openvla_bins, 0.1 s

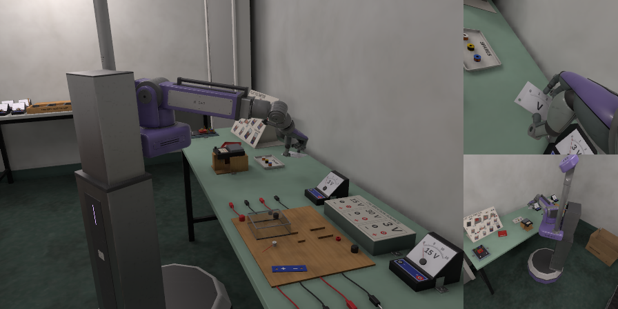R 258 4 1533, 3 95 30, 77 -21 60, 23, tips 16 18 107, 16 79 106, 7 32 70, -8 29 64, -17 31 57. Base. Camera 606, -4 -95 -31

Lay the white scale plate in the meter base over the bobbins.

129 121 150 128 128 128 21 128 128 128 128 128 128 128 128 128 128 128 128 128 128 128 128 128 128
